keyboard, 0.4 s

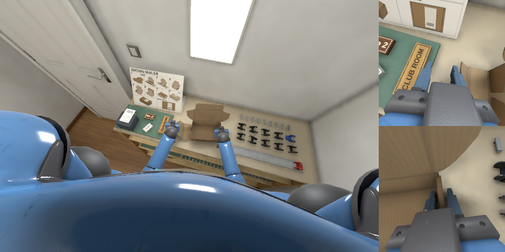R 235 872 423, 13 73 67, 99 -11 -7, 25. L -117 833 454, -3 70 71, 99 13 -8, 45. Base. Head 9 63. Camera 1751, 0 89 46, 100 0 0

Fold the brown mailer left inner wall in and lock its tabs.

R> a1 z5 L> z15
